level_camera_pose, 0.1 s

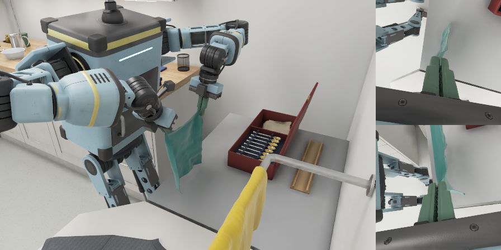R -79 450 750, 22 80 56, 88 8 -46, 2. L 36 492 938, -20 98 -7, 85 14 -52, 2. Base. Camera 750, -1 50 86, 100 2 0
R480612438522580556588508454002 L509623485480598493585514448002 B500500500

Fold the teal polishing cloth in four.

R479614438523578558587510452000 L508622486481598500584516449001
